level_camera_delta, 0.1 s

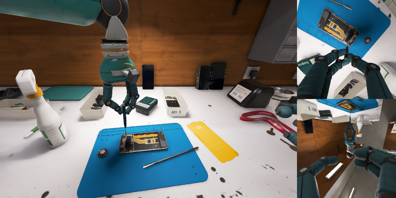R 220 115 142, -87 0 49, -49 0 -87, 33, tips 0 -26 130, 12 25 131, -12 24 131. L -75 182 275, 0 100 1, -81 0 -58, 0, tips 0 9 145, 12 -7 147, -12 2 144. Base. Head -1 29. Camera 1047, 0 48 88, 100 0 0

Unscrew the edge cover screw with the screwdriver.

R500500500500500500501t500500500i500500500m500500500 L500500500t500489495i500517492m500504498 B500500500 E500499
